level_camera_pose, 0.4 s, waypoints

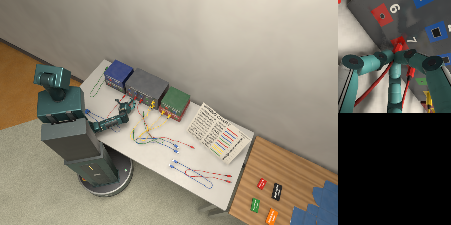R -177 1595 938, 44 34 83, 84 -47 -26, 3, tips 0 -11 152, 7 4 151, -9 5 152. Base. Camera 2449, 7 88 47, 100 -8 0
R456899485544534583584453474003t500500500i500500500m500500500 B500500500

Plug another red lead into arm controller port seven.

R456898486544534583584453474000t500505497i495497497m507496496 B501500500
